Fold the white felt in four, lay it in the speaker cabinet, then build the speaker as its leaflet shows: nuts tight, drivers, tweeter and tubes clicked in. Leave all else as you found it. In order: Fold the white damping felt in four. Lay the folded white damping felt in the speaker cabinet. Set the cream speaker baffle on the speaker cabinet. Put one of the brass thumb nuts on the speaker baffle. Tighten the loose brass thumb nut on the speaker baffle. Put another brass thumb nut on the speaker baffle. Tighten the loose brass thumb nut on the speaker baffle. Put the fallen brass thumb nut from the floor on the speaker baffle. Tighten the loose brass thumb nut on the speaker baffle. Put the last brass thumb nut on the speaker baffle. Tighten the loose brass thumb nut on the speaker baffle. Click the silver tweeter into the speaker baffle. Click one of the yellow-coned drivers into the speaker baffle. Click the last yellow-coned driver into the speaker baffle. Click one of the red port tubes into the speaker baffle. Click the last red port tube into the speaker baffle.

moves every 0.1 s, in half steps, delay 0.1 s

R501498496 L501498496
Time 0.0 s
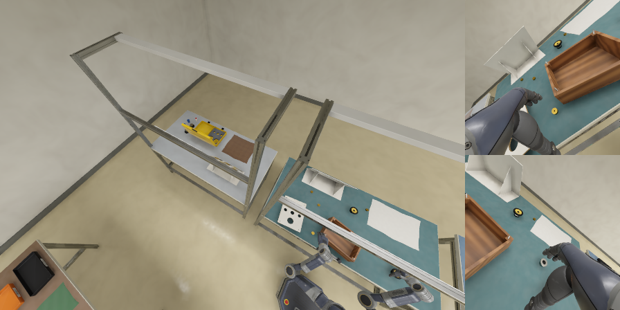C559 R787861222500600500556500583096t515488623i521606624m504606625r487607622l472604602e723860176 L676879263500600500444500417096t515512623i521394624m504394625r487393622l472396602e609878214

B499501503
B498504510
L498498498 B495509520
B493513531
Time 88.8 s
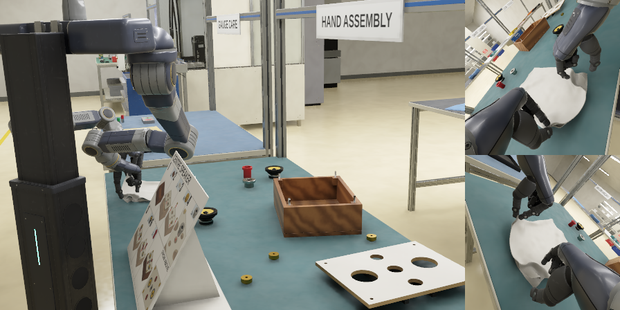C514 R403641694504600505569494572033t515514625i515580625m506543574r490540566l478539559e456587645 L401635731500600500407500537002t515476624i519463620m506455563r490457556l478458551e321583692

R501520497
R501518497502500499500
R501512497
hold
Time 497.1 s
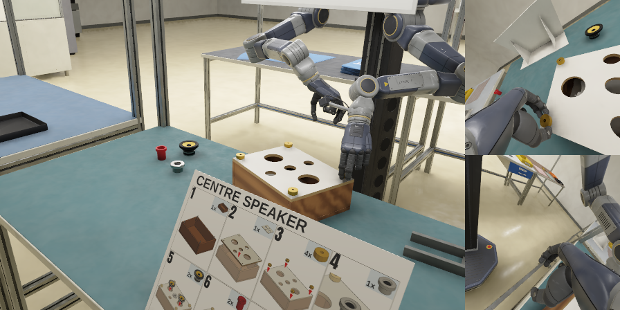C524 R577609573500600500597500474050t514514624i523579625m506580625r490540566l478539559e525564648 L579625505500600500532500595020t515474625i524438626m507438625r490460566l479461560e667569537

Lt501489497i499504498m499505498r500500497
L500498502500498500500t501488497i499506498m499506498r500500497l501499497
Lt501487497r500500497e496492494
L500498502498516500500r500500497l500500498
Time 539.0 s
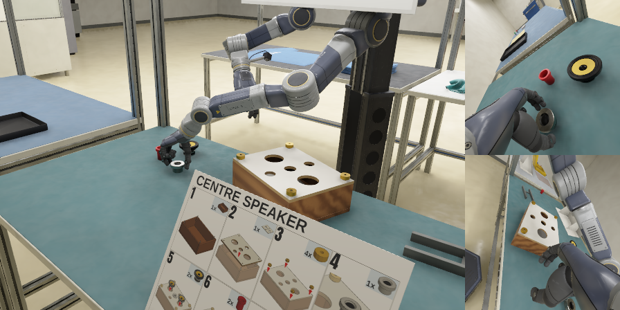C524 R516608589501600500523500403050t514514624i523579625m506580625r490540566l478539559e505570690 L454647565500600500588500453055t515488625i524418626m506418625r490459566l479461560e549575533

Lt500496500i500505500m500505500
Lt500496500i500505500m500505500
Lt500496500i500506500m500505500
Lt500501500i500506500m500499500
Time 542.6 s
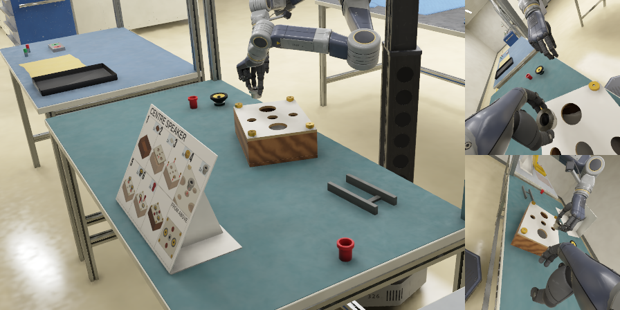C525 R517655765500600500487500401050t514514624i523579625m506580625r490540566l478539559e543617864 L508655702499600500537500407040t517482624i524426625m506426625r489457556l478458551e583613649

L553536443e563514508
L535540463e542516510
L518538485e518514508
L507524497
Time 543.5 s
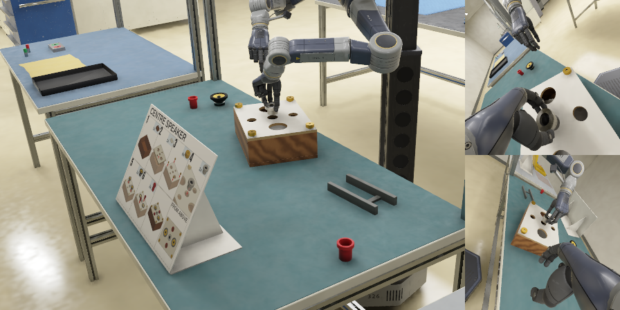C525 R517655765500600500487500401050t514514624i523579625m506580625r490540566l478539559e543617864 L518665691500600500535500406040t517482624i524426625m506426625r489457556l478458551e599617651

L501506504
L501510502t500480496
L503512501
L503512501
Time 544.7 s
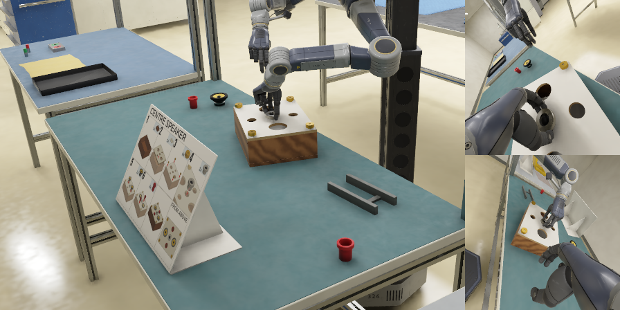C525 R517655765500600500487500401050t514514624i523579625m506580625r490540566l478539559e543617864 L518673691500600500535500406040t515482624i524426625m506426625r489457556l478458551e599621653

L503500501t501495500i500503500m500503500
L503492501t500501500i500499500m500499500
L503482501t500502500i500498500m500498500
L503476501t500503500i500497500m500497500
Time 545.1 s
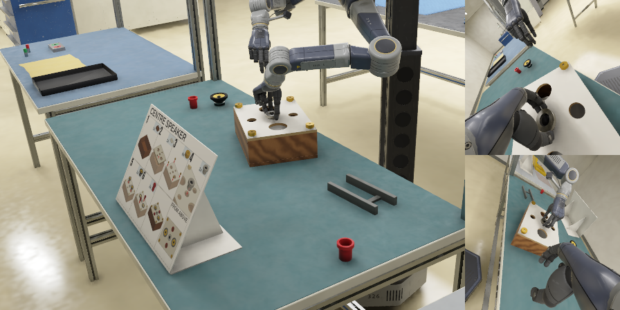C525 R517656765500600500487500401050t514514624i523579625m506580625r490540566l478539559e543617863 L518672691500600500535500406043t515484625i524425626m506425625r489457556l478458551e599621653

L503478501i500497500m500497500
L503486501r500501502l500501501
Lr500502503l500501504
Lr501503505l500501503
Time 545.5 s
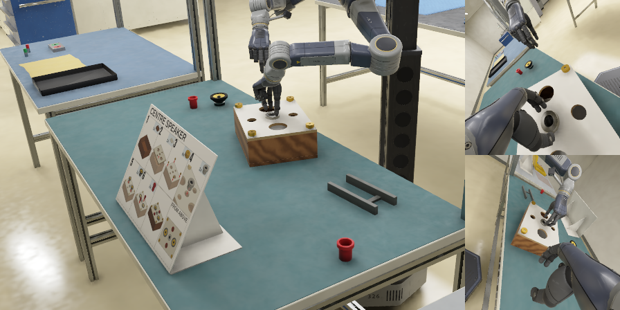C525 R517655765500600500487500401050t514514624i523579625m506580625r490540566l478539559e543617864 L518668691500600500535500406049t515486625i524422626m506422625r490458557l478459551e599619652

Lt500499500r500501506l501501505
Lt500495500i500505500m500504500r500501507l501501506
Lt500487500i500512500m500512500l501501505
Lt500496500i499502500m500502500
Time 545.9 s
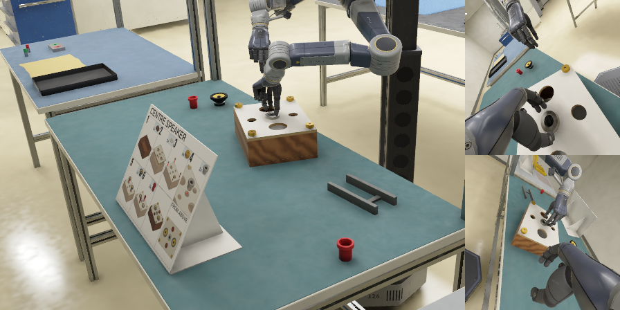C525 R517655765500600500487500401050t514514624i523579625m506580625r490540566l478539559e543617863 L518669691500600500535500406044t515484625i524424626m506424625r490460565l478461558e599619652

Lt500490498i499505499m500505499r500500499l500500499
Lt500496500i500504500m500504500r500499500l501500500
Lt500494499i500506499m500505499r500500499
Lt500501500i500502500m500502500r500500501l500500501
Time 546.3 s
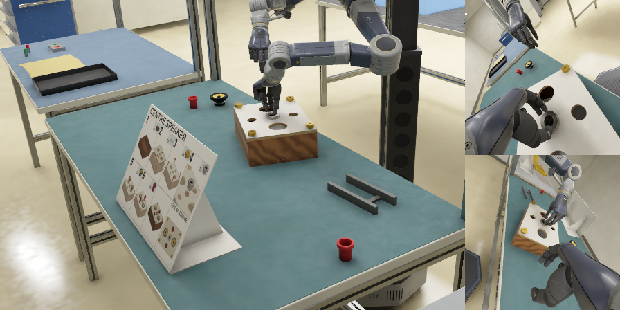C525 R517655765500600500487500401050t514514624i523579625m506580625r490540566l478539559e543617864 L518669691500600500535500406027t515474624i524432625m506431625r490460566l479461559e599619652

Lt500496499i500502499m500502499
Lt501490498i499505499m500505499r500500498l500500498
L501498502500498500500t500499500i500500501m500501500r500500499l501500500
Lt500494499i500503500m500503500r500500498l501500499
Lt499506502i501497501m500498501r500500501l500500501
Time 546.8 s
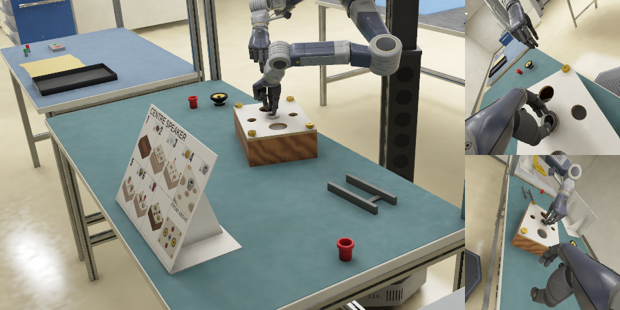C525 R517655765500600500487500401050t514514624i523579625m506580625r490540566l478539559e543617864 L518669691500600500535500406016t516467623i523436625m506436624r490460565l479461558e599619652

L503500503l500500501
L503506503e499498498
L503512501i500499500r500500501e499498498
L502516499t500501500
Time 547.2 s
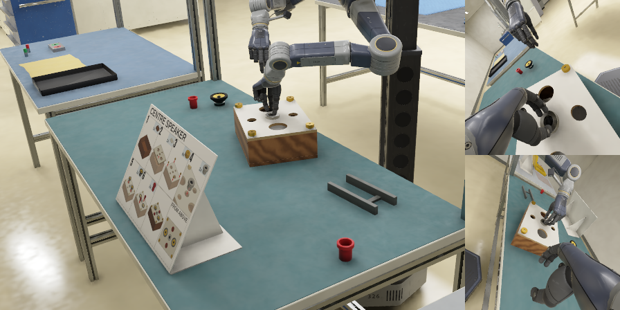C525 R517656765500600500487500401050t514514624i523579625m506580625r490540566l478539559e543617864 L518670691500600500536500407024t515472625i524433625m506434625r490460566l479461559e599619652

L503518501
L503524501
L502530499m500499501
L502530499500502500500
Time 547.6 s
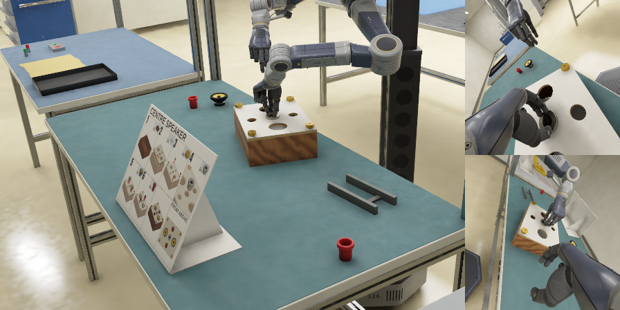C525 R518655766500600500487500401050t514514624i523579625m506580625r490540566l478539559e543617863 L518671691500600500536500407025t514474624i524434625m506434625r490460566l479461560e599619652

Lt501499500
Li500498501
hold
L501528497t501504500i500492501m500492500
L501520497t501513501i500481501m500482501
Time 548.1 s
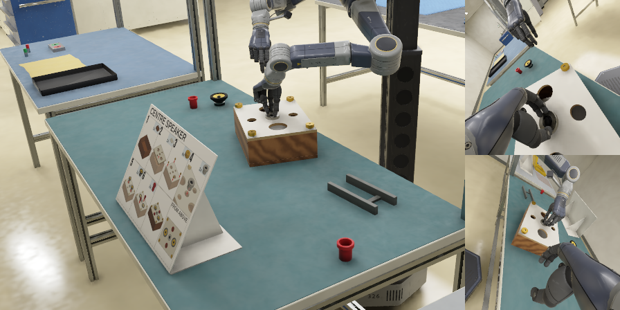C525 R517655766500600500487500401050t514514624i523579625m506580625r490540566l478539559e543617863 L518671692499600499536500407025t514475624i524435625m506434625r490460566l479461560e599619652

L501510497t502515500i500479500m500480500
L501500497t502518501i500477501m500483500
L502486499t501512500i500494500m500498500
L505484502t499501500i500504500m500504500
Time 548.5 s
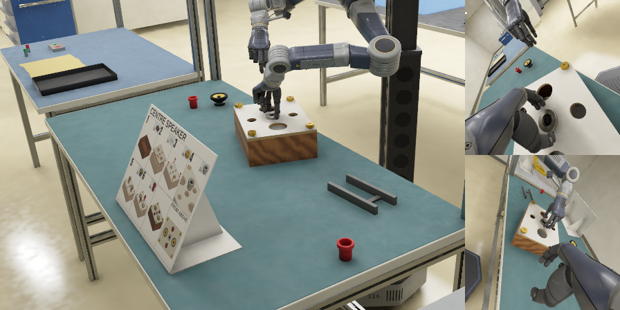C525 R517656765501600500487500401050t514514624i523579625m506580625r490540566l478539559e543618863 L517671691500600500535500406061t516489624i523413625m506414625r490460566l479461560e599620653

L505492502500498500500t499496500i500507500m500506500
Lt499495500
L501500502500500500500
L501506502
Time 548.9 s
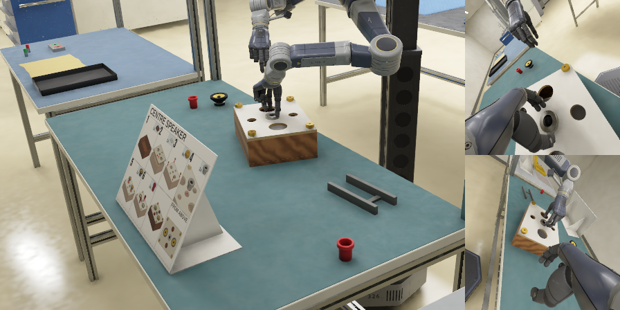C525 R517655765500600500487500401050t514514624i523579625m506580625r490540566l478539559e543617864 L518670691500600500536500407053t515487624i523419625m506420625r490460566l479461560e599619652

L501512502t500499500
L503514501
L503514501
hold
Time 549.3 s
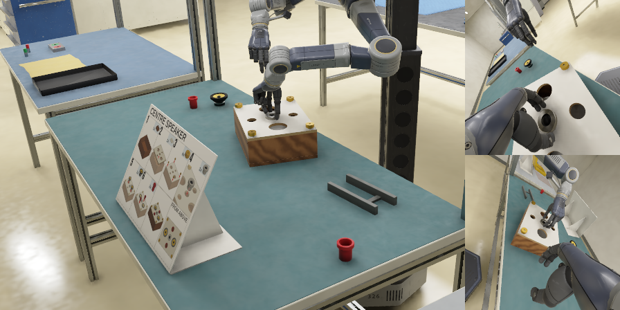C525 R517655765500600500487500401050t514514624i523579625m506580625r490540566l478539559e543617864 L518672691500600500536500407052t515487624i523420625m506420625r490460566l479461560e599620653

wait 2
Lt500495500i500505500m500504500
hold
Lm500504500
Lt500496500i500505500m500504500
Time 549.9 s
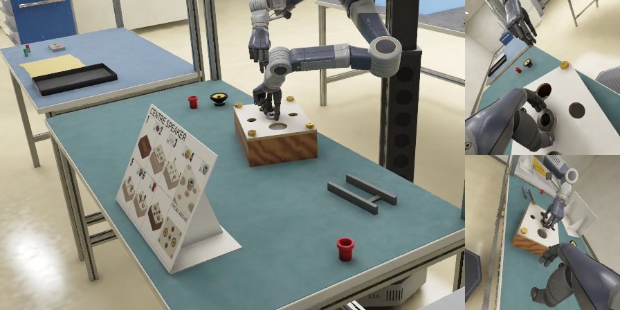C525 R517655765500600500487500401050t514514624i523579625m506580625r490540566l478539559e543617863 L518673691500600500536500407046t515484624i523422625m506423625r490460566l479461560e599621653

Lt500496500i500505500m500504500
Lt500501500i501500500m500499500
L503502501t500495500i500502500m500501500r500500499
Lt500489498i499504499m500504499r500500497l500500497
Lt501485497i499506499m500507498l501500497
Li499507499r500500497
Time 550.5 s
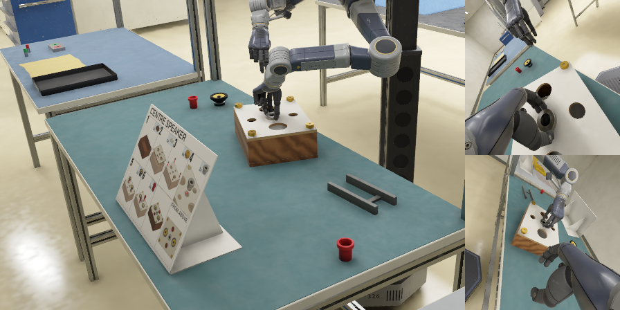C525 R517655765500600500487500401050t514514624i523579625m506580625r490540566l478539559e543617863 L518673691500600500536500407042t515482624i524424625m506425625r490460564l479461558e599621653

Lt501486498i499508499m500507499r500500497l501499497
hold
Lr500500497
Lm500507498r500500497l500500498
L503498501
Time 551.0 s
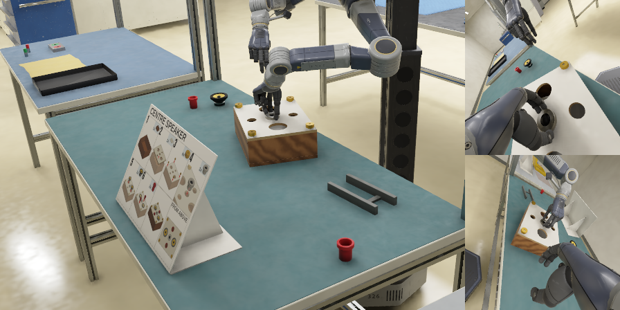C525 R517655765500600500487500401050t514514624i523579625m506580625r490540566l478539559e543617863 L518673691500600500536500407041t515482624i523425625m506426625r490460561l479460555e599621653

L503494501r500499497l500500498
L503490501
L503486501
L503484503r500499499l500499499
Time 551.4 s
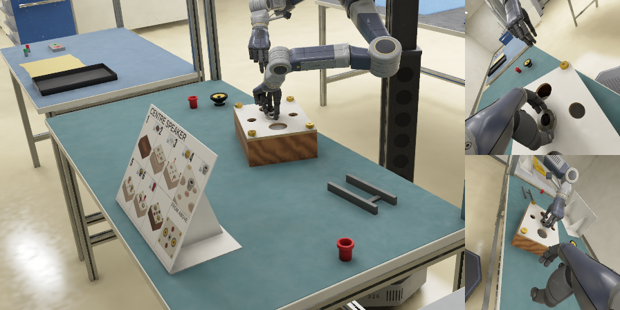C525 R517656765501600500487500401050t514514624i523579625m506580625r490540566l478539559e543617864 L518673691500600500536500407041t515481624i523425625m506425625r490459558l479460552e599621653

Lt501486497i500509498m500508498
Li500503500m500506499r500498499
Lt501491498i500504500l500499500
hold
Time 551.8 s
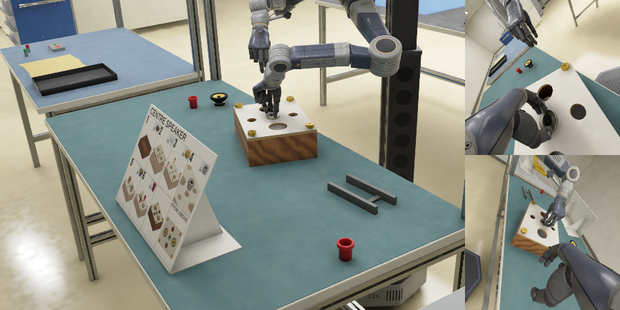C525 R517655765500600500487500401050t514514624i523579625m506580625r490540566l478539559e543617864 L518671691500600500536500407031t515475624i523430625m506428625r490458557l478459551e599620653

R507500512500506500500 Lt500499500i500501500m500503499r499500500
R513500534500518500500 Lt499514503i501488501m500490501r499501502l501501503
R518500553500528500500 L501488502t499530503i501476501m501477502r500502506l501503505e496492495
R521498562500534500500 L500470506t499532502i501474501m500475501r500502508l500502504e494484489
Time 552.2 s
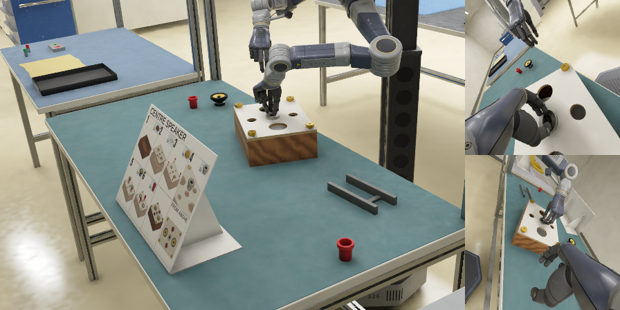C525 R518656768500600500481500402050t514514624i523579625m506580625r490540566l478539559e546618866 L518671691500600500536500407024t516470623i523432625m506430624r490458557l478458552e599620653

R521498567500536500500 L493460522i500482500m500483500e485482489
R521500567500536500500 L482462543t500510499i500492499r500500504l500500502e469488490
R521500567500536500500 L471472564500498500500r500500502e451496495
R523500566502536499500 L465482584e437500498
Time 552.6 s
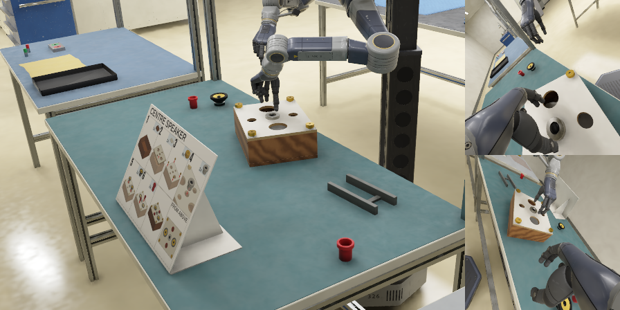C525 R522655782500600499456499410050t514514624i523579625m506580625r490540566l478539559e561621877 L516664696500600500536500407080t515501625i524405626m506406626r490460565l478461556e596617651

R523500566502536499500 L462490591500496500500l501500502e426500502
R521500567500536500500 L459494595e420502509
R522500569500534500500 L459496595501496502500e416504517
R524500568502532499500 L459498595l500500501e417504523
